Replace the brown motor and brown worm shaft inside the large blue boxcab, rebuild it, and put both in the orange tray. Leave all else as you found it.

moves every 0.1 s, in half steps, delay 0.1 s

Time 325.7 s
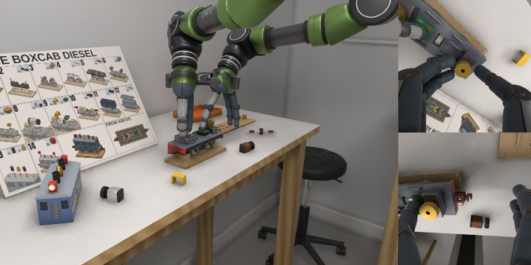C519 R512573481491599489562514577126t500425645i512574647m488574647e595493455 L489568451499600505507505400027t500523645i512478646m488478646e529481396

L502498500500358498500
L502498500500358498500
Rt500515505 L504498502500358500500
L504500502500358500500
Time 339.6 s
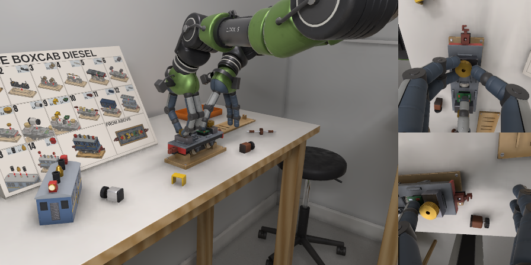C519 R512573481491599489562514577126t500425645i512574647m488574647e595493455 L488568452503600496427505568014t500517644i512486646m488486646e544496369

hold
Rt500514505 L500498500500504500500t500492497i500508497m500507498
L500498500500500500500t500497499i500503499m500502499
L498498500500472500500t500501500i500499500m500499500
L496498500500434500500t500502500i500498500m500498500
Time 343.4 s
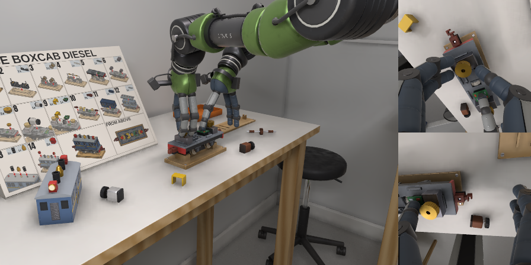C519 R512573481491599489562514577126t500425645i512574647m488574647e595493455 L488568452501600496465504594029t500524645i512478646m488478646e543497368

hold
Lt500496500i500504500m500504500
Lt500492497i500506498m500505498
Lt500483492i500513495m500513495
Lt500480490i500515494m500515494
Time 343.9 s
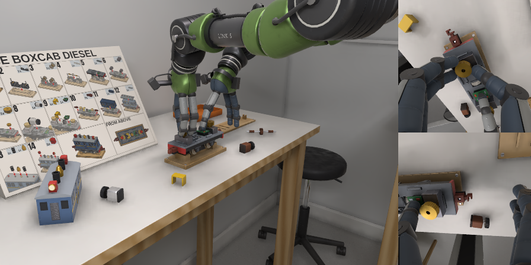C519 R512573481491599489562514577126t500425645i512574647m488574647e595493455 L488568452501600496465504594019t500518645i512483646m488482646e543497368

Lt500482492m500513495
L502498500500516500500t500481492i500515494m500514495
L502496502498546500500m500515495
L502496502498582500500
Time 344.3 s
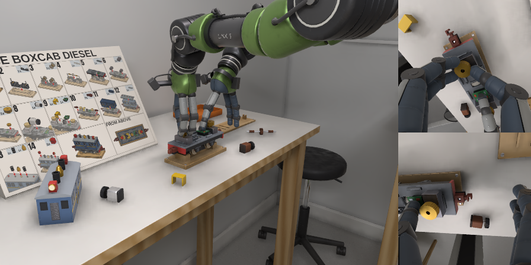C519 R512573481491599489562514577126t500425645i512574647m488574647e595493455 L488568452501600496466504594013t500515644i512485646m488485645e543497368

L504496502500612500500m500513495
L504496500500630498500
L504498498502640498500t500484493i500514495m500512496
L504498498502642498500i500513495m500511496
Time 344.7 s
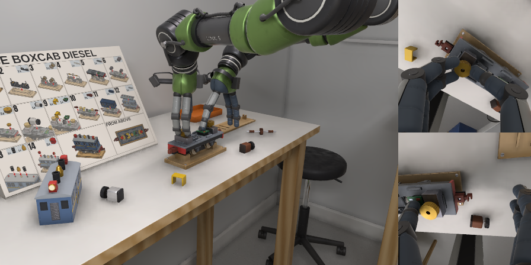C519 R512573481491599489562514577126t500425645i512574647m488574647e595493455 L489568452499600494517506598013t500515644i512485646m488485645e538495372

L504496496502642498500t500485494
L504498496500642498500t500486494i500512495m500510496
L502498496498642498500t500489496i500510497m500508497
L502498496498642498500t500487495i500511496m500509496
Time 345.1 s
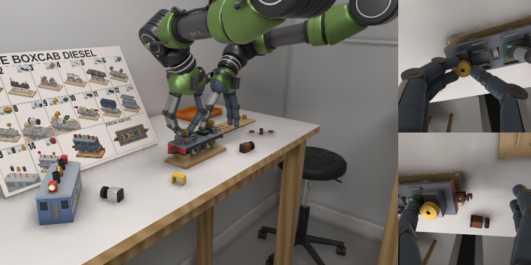C519 R512573481491599489562514577126t500425645i512574647m488574647e595493455 L489568452495600498586505551013t500515644i512485646m488485646e529489381

L502498496498642498500
L500498496500642498500
L500498496500642498500t500492497i500507497m500505498
L500498496498642500500t500490497i500509497m500507498
